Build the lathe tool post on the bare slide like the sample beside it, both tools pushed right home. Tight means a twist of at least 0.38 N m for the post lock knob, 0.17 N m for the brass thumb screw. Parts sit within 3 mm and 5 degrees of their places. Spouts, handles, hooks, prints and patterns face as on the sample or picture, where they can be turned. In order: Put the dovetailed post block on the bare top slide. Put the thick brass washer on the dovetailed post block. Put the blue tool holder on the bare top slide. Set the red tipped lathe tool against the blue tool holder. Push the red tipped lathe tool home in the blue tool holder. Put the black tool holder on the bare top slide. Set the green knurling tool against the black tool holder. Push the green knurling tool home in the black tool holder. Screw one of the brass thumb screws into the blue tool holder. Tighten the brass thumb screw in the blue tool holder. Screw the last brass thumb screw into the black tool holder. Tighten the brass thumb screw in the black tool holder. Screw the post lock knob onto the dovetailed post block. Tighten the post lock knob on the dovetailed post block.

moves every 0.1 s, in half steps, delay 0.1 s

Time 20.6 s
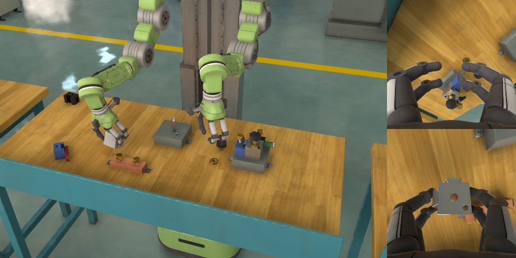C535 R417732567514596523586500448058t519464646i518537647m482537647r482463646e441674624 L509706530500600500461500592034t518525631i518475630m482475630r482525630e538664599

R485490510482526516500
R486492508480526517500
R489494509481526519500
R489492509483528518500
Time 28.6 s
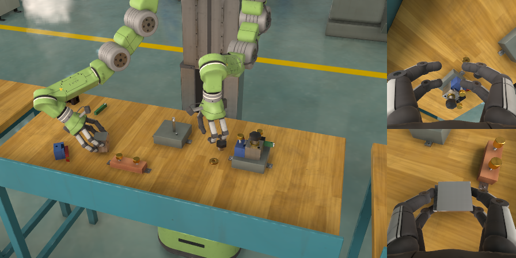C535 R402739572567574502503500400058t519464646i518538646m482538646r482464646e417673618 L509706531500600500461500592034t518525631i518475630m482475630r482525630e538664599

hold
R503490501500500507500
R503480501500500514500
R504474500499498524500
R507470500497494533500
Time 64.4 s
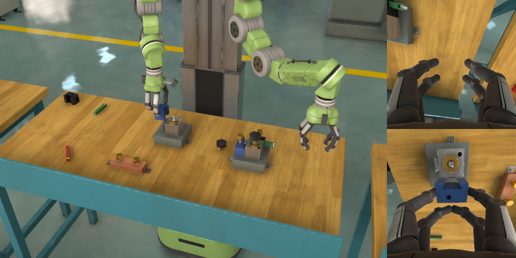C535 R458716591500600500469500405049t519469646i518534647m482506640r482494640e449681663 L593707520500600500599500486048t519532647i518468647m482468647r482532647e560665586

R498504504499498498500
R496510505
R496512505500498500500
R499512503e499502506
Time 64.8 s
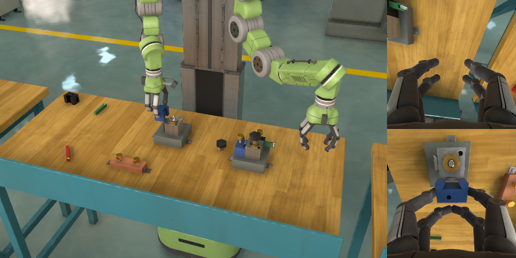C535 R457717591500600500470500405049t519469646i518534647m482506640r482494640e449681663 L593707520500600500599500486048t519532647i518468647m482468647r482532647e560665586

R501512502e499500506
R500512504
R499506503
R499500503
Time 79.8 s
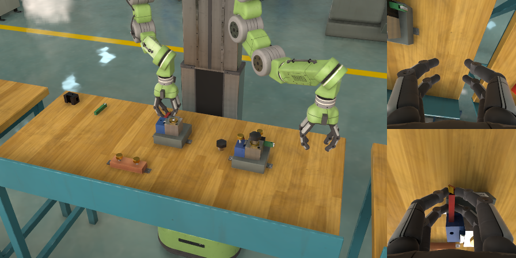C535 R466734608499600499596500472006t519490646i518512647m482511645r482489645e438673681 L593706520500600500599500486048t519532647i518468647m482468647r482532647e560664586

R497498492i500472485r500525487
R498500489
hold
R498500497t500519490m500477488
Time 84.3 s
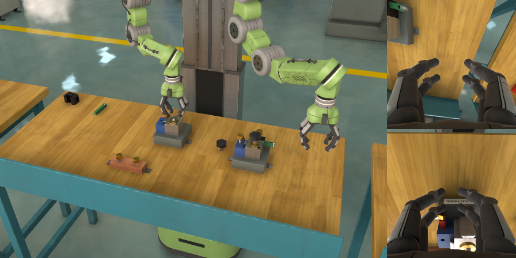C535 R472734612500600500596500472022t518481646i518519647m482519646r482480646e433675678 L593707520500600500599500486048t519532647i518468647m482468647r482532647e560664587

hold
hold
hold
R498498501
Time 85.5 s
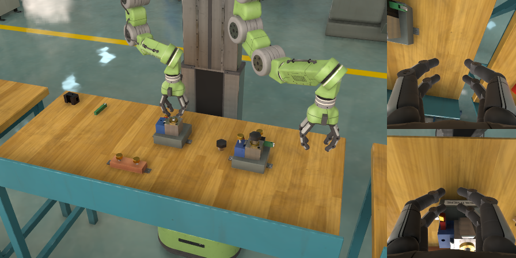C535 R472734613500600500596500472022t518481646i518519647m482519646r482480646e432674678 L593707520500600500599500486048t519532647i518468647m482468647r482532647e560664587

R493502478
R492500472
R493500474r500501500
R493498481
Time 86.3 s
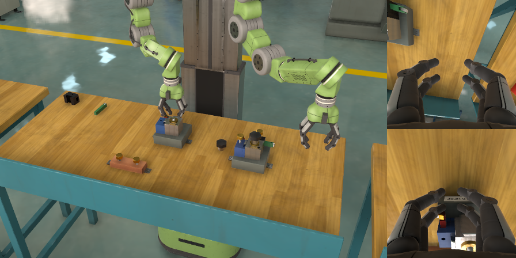C535 R471735610500600500596500471022t518481646i518519647m482519646r482480647e435676677 L594706521500600500599500486048t519532647i518468647m482468647r482532647e560664587

hold
hold
hold
hold
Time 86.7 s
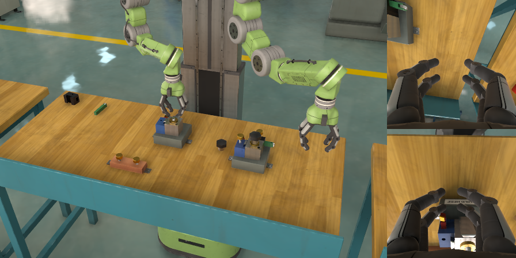C535 R472734612500600500596500472022t518481646i518519647m482519646r482481647e432674678 L593707520500600500599500486048t519532647i518468647m482468647r482532647e560664586

R501480502500494500500t500497500i500503500m500503500r500497500
R498458497500484500500t500491500i500509500m500509500r500491500e504500495
R492438484500460500500t500486500i500514500m500514500r500486500e521502489
R486430466500436500500t500484500i500517500m500517500r500483500
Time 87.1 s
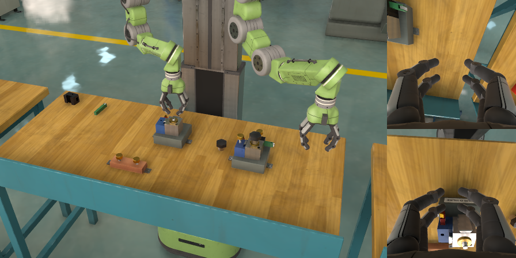C535 R472729612500600500597500477028t518478646i518522647m482522646r482478647e432674678 L593707520500600500599500486048t519532647i518468647m482468647r482532647e560664587

R477440441500420500500t500483500i500518500m500518500r500482500
R468458423501414502500t500483500i500518500m500518500r500482500
R457474413501412502500t500484500i500517500m500517500r500483500
R450484413498412501500
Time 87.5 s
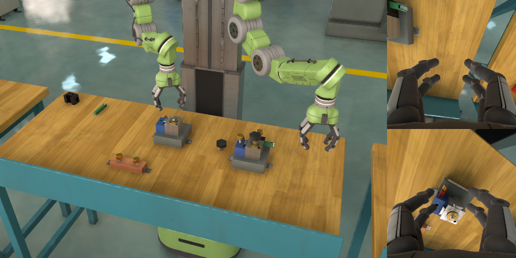C535 R468717601501600500596499530070t518456647i518543647m482543647r482457647e443672671 L593706520500600500599500486048t519532647i518468647m482468647r482532647e560664587

R444494415498412501500
R439500418498410501500
R432504425498412501500
R426508431498412501500
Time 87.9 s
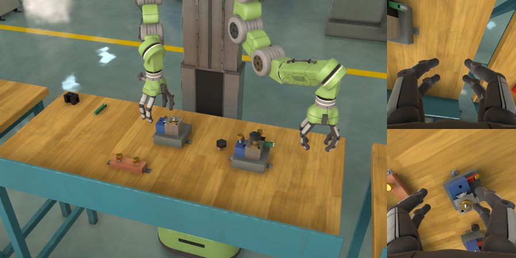C535 R457716583501600501559499581091t518446647i518554647m482554647r482446647e450669657 L593707520500600500599500486048t519532647i518468647m482468647r482532647e560664587

R422510436497412502500
R417512443496412500500
R413514451497412499500
R410516457498412501500
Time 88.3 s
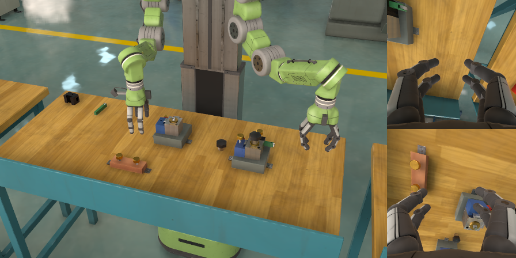C535 R440718568501600501499499600092t518446647i518554647m482554647r482446647e451666644 L593707520500600500599500486048t519532647i518468647m482468647r482532647e560664587

R405516465497412502500
R402516472497412502500e474482455 Le500502500
R400516480498412501500
R401518484498412501500
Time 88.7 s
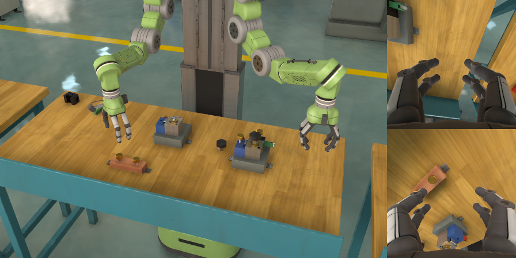C535 R420721561501600501440500580092t518446647i518554647m482554647r482446647e446663633 L593707520500600500599500486048t519532647i518468647m482468647r482532647e560664587

R403518492498414501500
R408514496498422501500
R425510500498450501500
R443506503497478502500
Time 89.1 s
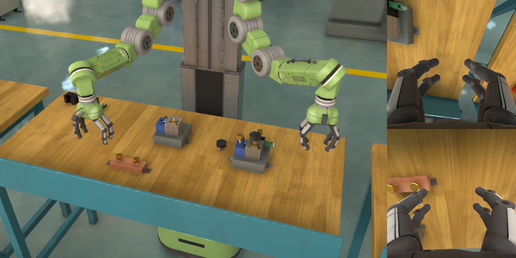C535 R402724558501600501407501537092t518446647i518554647m482554647r482446647e438660625 L593707520500600500599500486048t519532647i518468647m482468647r482532647e560664587

R470504505
R490500504
hold
hold
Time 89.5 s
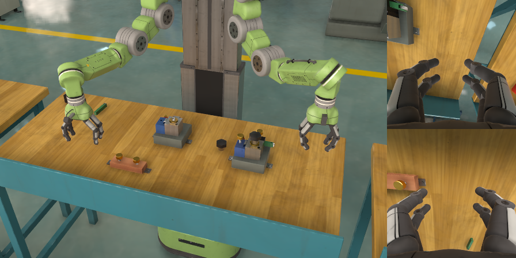C535 R392725559501600500402501521092t518446647i518554647m482554647r482446647e435660623 L593707520500600500599500486048t519532647i518468647m482468647r482532647e560664587

hold
B495496497
B487490492
R499498506500500500500 L497496507 B478482486
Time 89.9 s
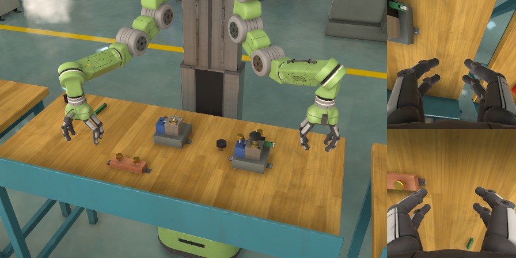C535 R392725559500600500402500522092t518446647i518554647m482554647r482446647e435660624 L593707520500600500599500486048t519532647i518468647m482468647r482532647e559664587

B469475481
R494498513 B461469477
B455464473
B451461470
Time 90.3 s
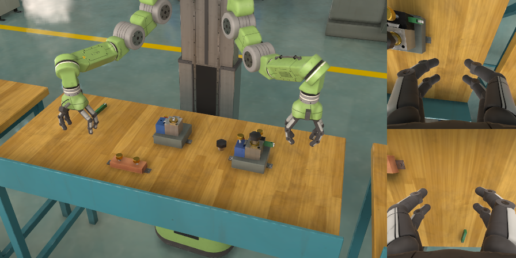C535 R382725580500600500404500527092t518446647i518554647m482554647r482446647e428660643 L581707530500600500598500481048t519532647i518468647m482468647r482532647e550664600

B448459468
B447459468
B448460469
B451462470
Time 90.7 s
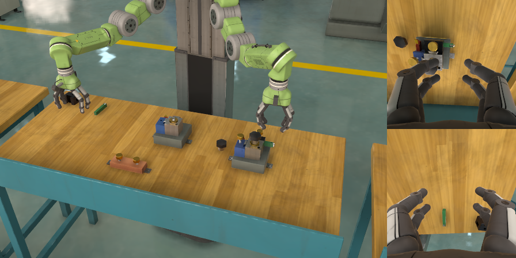C535 R369725613500600500406500534092t518446647i518554647m482554647r482446647e419660675 L563706548500600500596500473048t519532647i518468647m482468647r482532647e537664621

B455465473
B461469476
B468475481
B477482486
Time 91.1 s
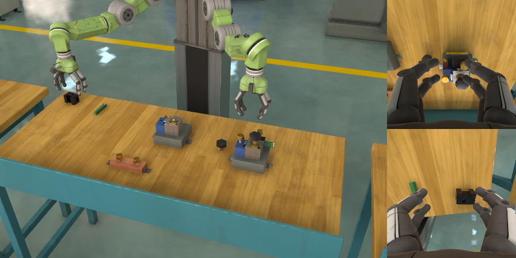C535 R357725653500600500410500543092t518446647i518554647m482554647r482446647e413660705 L544706570500600500593500464048t519532647i518468647m482468647r482532647e527664642

B486489492
hold
hold
R501500494
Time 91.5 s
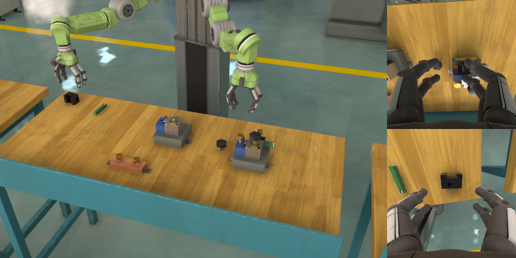C535 R354725666500600499411500546092t518446647i518554647m482554647r482446647e412660716 L539706578500600499592500462048t519532647i518468647m482468647r482532647e524664649

hold
hold
hold
hold
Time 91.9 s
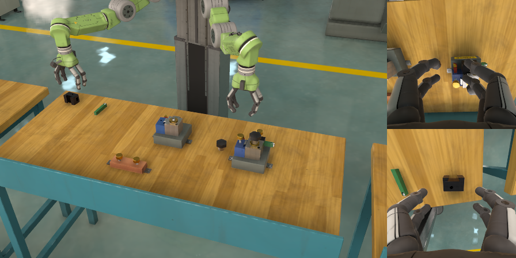C535 R355725663500600500411500545092t518446647i518554647m482554647r482446647e412660716 L539707575500600500592500462048t519532647i518468647m482468647r482532647e524664649

hold
hold
hold
R498518501500502500500t500503500m500499500r500501500
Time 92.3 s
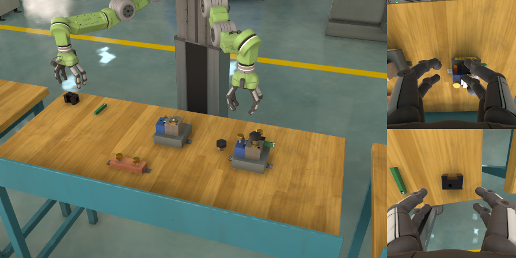C535 R354725665500600500411500546092t518446647i518554647m482554647r482446647e412660716 L539706577500600500592500462048t519532647i518468647m482468647r482532647e524664649

R498538504t500507500i500494500m500495500r500504500
R497552507500502500500t500506500i500491500
R496554505t500503500i500496500m500495500r500505500
R498550504i500496500m500495500r500505500
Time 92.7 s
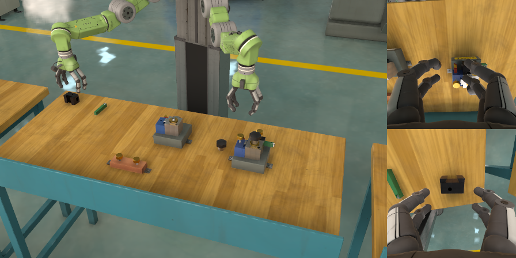C535 R354731664500600500411500546084t518451647i518551647m482551647r482448647e411662715 L539707576500600500592500462048t519532647i518468647m482468647r482532647e524664649

R500538500i500497500m500495500r500505500
R501520502t500502500r500504500
Rt500503500
Ri500495500m500495500r500505500
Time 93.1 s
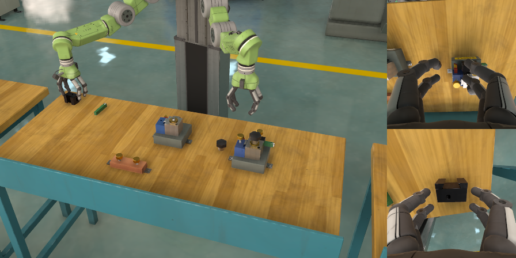C535 R354740664500600500412500547077t518452647i518545647m482545647r482454647e411665715 L539707576500600500592500462048t519532647i518468647m482468647r482532647e524664649

Rt500510499i500483498m500483498r500516498
Rt500501500i500497500m500497500r500503500
Ri500505500m500506500r500495500
Ri500510501m500510501
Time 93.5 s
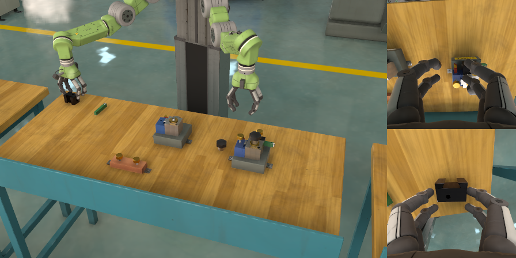C535 R354740665500600500412500547060t518460646i518535646m482535646r482464646e411665715 L539707577500600500592500462048t519532647i518468647m482468647r482532647e524664649

R498498501i500506500
hold
hold
R501500502
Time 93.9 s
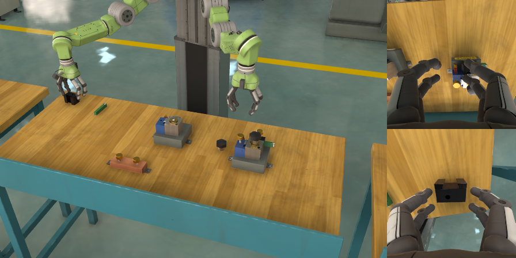C535 R354740664500600500412500547073t518456647i518545647m482544647r482456646e411665715 L539707577500600500592500462048t519532647i518468647m482468647r482532647e524664649

hold
Rt500506500i500495500m500495500r500506500
R501502502t500511500i500489500m500489500r500511500
R501504502t500512500i500488500m500488500r500512500
R499504503t500512500i500488500m500488500r500512500
R499502503t500501500i500488500m500489500r500511500
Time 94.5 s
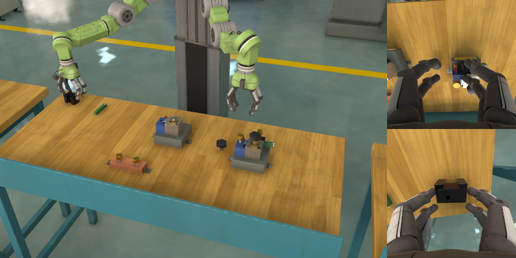C535 R354741664500600500412500547055t518465647i518536647m482536647r482465646e411665715 L539707577500600500592500462048t519532647i518468647m482468647r482532647e524664649

Rt500513497i500481496m500483496r500517496
Rt500527490i500462485m500467486r500532486
Rt500539483i500451474m500459476r500540477
Rt500537484i500451475m500471483r500528484
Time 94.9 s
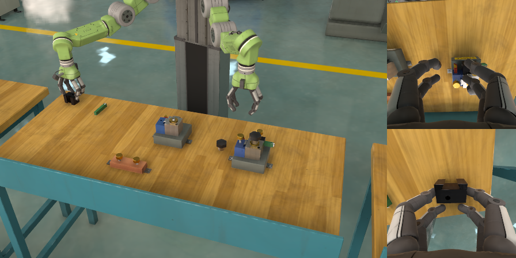C535 R354741664500600500412500547050t518467647i518533647m482514642r482486642e411665715 L539707577500600500592500462048t519532647i518468647m482468647r482532647e524664649

Rt500541482i500447472m500479488r500521489
R501496502t500540483i500448473m500480489r500520490
R504480500t500539484
R513462494i500449474m500480489r500519489
R536446482498498501500t500537485i500450476m500482490r500518490
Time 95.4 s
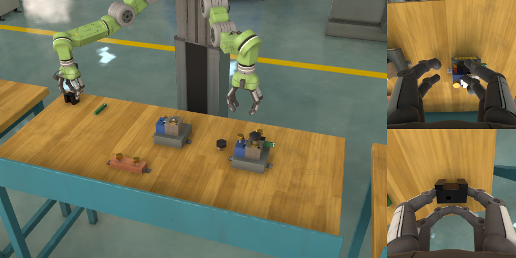C535 R354741664500600501412500547049t518468646i518533647m482505639r482495638e411665715 L539707576500600500592500462048t519532647i518468647m482468647r482532647e524664649

R564442470t500536486i500451477m500483490r500516491
R583444462500496500500t500535487i500453478m500484491r500515492
R589452458500496500500i500453479m500485492
R592460454499496498500t500534488i500454480r500514493
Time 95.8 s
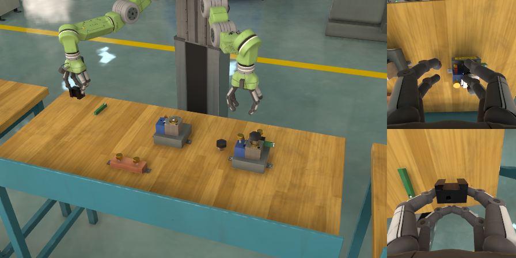C535 R365730659499600500411499545049t518468646i518533647m482505639r482495639e417663716 L539706577500600500592500462048t519532647i518468647m482468647r482532647e524664649

R592464454499496498500m500486492
R592466454499494498500t500533488i500455480r500513493
R593470453i500456481m500487493
R595472452499496498500t500532489i500457482m500488494r500512494
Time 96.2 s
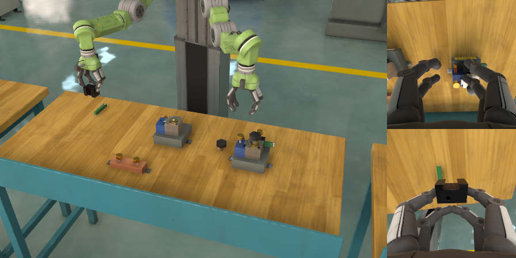C535 R385722649499600500409499542049t518468646i518533647m482505639r482495639e423661716 L539707576500600500592500462048t519532647i518468647m482468647r482532647e524664649

R596474454499496498500
R596476454499494498500t500531489r500511494
R596480454i500458483m500489494r500511495
R596482454499496498500t501531490r500510495
